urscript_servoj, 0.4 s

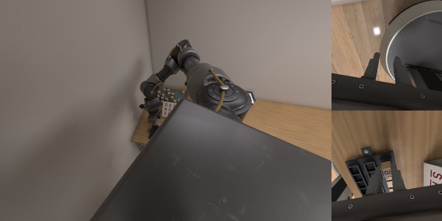R joints 80 56 -119 118 -59 -22 -52, 367 -365 907, 0 0 -100, 34 -94 0, 19. L joints 7 11 -120 30 -1 -17 119, 73 254 480, 0 0 -100, 0 -100 0, 30. Torso joints 883. Base. Head -58 53. Camera 90 -64 1571, 32 -51 -80, -85 -53 0
servoj([1.3913, 0.9694, -2.0738, 2.0627, -1.0215, -0.3837, -0.9117]) # right
rq_move(211) # right
servoj([0.1253, 0.1970, -2.0891, 0.5315, -0.0185, -0.2998, 2.0824]) # left
rq_move(185) # left
set_torso([0.883])
set_base([0.000, 0.000, 0.0000])
set_head([-1.0104, 0.9189])

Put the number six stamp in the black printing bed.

servoj([1.3785, 0.9677, -2.0737, 2.0512, -1.0093, -0.3900, -0.9237]) # right
rq_move(235) # right
set_base([0.000, 0.000, -0.0001])
